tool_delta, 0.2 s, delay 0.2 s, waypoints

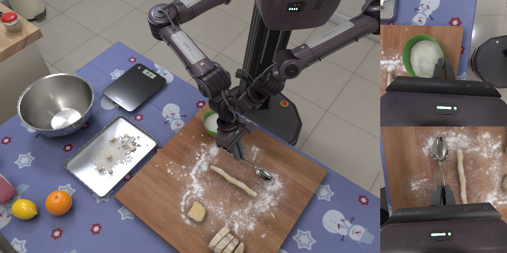R 163 939 539, 31 90 -32, -63 -6 -77, 9. L 153 944 723, -50 86 10, 57 24 79, 5. Camera 1019, 0 82 57, 100 0 0

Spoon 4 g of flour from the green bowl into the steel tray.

R510490538507505502498 L500500500500499500499
